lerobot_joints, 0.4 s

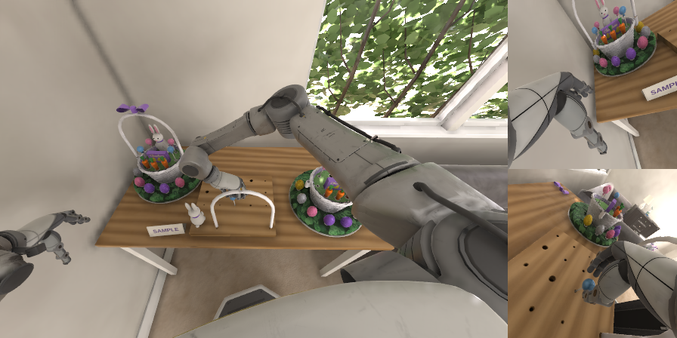R joints 85 19 -104 73 -85 96 -1, 524 -56 114, -1 0 -100, -34 -94 1, 37, tips 14 24 134, 26 78 135, 7 77 135, -10 44 71. L joints -12 58 0 135 38 -72 35, 465 442 185, 0 0 -100, -100 0 0, 104, tips 9 10 133, 25 -112 135, 6 -113 135, -11 -113 131. Torso joints 784. Base. Head -17 49. Camera 130 -20 720, 63 -20 -75, -29 -96 0
{"right_j1.pos": 85.0, "right_j2.pos": 19.1, "right_j3.pos": -103.7, "right_j4.pos": 72.8, "right_j5.pos": -85.0, "right_j6.pos": 96.3, "right_j7.pos": -0.8, "right_grip.pos": 36, "right_thumb_x.pos": 14.2, "right_thumb_y.pos": 24.0, "right_thumb_z.pos": 133.8, "right_index_x.pos": 25.5, "right_index_y.pos": 77.6, "right_index_z.pos": 135.2, "right_middle_x.pos": 6.8, "right_middle_y.pos": 77.2, "right_middle_z.pos": 135.3, "right_ring_x.pos": -10.5, "right_ring_y.pos": 43.8, "right_ring_z.pos": 71.1, "left_j1.pos": -11.6, "left_j2.pos": 58.0, "left_j3.pos": -0.1, "left_j4.pos": 134.6, "left_j5.pos": 37.7, "left_j6.pos": -72.1, "left_j7.pos": 35.4, "left_grip.pos": 100, "left_thumb_x.pos": 8.8, "left_thumb_y.pos": 9.9, "left_thumb_z.pos": 133.1, "left_index_x.pos": 24.9, "left_index_y.pos": -112.5, "left_index_z.pos": 134.8, "left_middle_x.pos": 6.5, "left_middle_y.pos": -112.6, "left_middle_z.pos": 135.3, "left_ring_x.pos": -11.4, "left_ring_y.pos": -113.2, "left_ring_z.pos": 131.3, "t1.pos": 784.0, "forward.pos": 0.0, "left.pos": 0.0, "turn_left.pos": 0.0, "pan.pos": -17.1, "tilt.pos": 48.8}

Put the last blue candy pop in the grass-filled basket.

{"right_j1.pos": 84.3, "right_j2.pos": 18.7, "right_j3.pos": -104.0, "right_j4.pos": 72.2, "right_j5.pos": -85.5, "right_j6.pos": 95.7, "right_j7.pos": -0.9, "right_grip.pos": 23, "right_thumb_x.pos": 14.1, "right_thumb_y.pos": 26.6, "right_thumb_z.pos": 133.9, "right_index_x.pos": 25.6, "right_index_y.pos": 66.1, "right_index_z.pos": 135.4, "right_middle_x.pos": 6.9, "right_middle_y.pos": 71.7, "right_middle_z.pos": 135.1, "right_ring_x.pos": -10.4, "right_ring_y.pos": 43.8, "right_ring_z.pos": 71.2, "left_j1.pos": -11.6, "left_j2.pos": 58.0, "left_j3.pos": -0.1, "left_j4.pos": 134.6, "left_j5.pos": 37.7, "left_j6.pos": -72.1, "left_j7.pos": 35.4, "left_grip.pos": 100, "left_thumb_x.pos": 8.8, "left_thumb_y.pos": 9.9, "left_thumb_z.pos": 133.1, "left_index_x.pos": 24.9, "left_index_y.pos": -112.5, "left_index_z.pos": 134.8, "left_middle_x.pos": 6.5, "left_middle_y.pos": -112.5, "left_middle_z.pos": 135.3, "left_ring_x.pos": -11.4, "left_ring_y.pos": -113.2, "left_ring_z.pos": 131.3, "t1.pos": 784.0, "forward.pos": -0.1, "left.pos": 0.1, "turn_left.pos": 0.0, "pan.pos": -16.9, "tilt.pos": 48.8}
